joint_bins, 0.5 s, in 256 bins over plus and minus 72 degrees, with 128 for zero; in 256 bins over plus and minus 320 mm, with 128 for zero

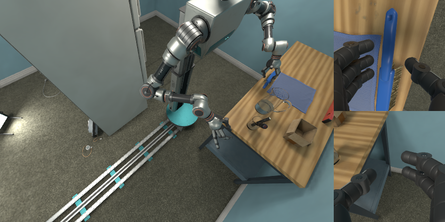R joints -19 36 -6 133 18 -44 106, 518 -331 1098, 84 26 -48, 30 -95 0, 34, tips 0 -27 145, 23 24 146, 0 25 146, -23 102 129. L joints 17 71 -51 130 39 -60 64, 480 366 1025, 38 -12 -92, -93 -9 -37, 42, tips 0 31 145, 23 -29 147, 0 -29 147, -23 -29 146. Torso joints 919. Base. Camera 449 -791 1855, -32 35 -88, 69 72 3

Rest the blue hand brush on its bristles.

128 128 128 128 128 128 128 69 128 128 128 128 128 128 128 128 128 128 128 128 154 114 129 103 178 97 102 85 128 128 128 128 128 128 128 128 128 128 128 128 128 128 128 128
